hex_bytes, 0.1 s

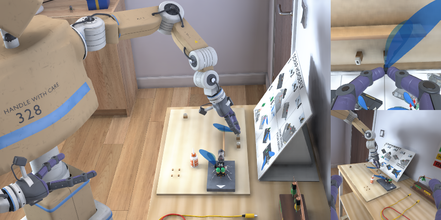R -296 701 871, 73 7 68, 68 -15 -72, 126, tips 0 -74 146, 0 74 147. L 165 972 1345, 43 90 -5, 11 1 99, 2, tips 0 10 145, 0 -9 146. Base. Camera 1030, -5 54 84, 100 10 0

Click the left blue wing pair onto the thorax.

8027FD8048008008000008008008008008008007D379976081280C857FFF800800800800800800800800800
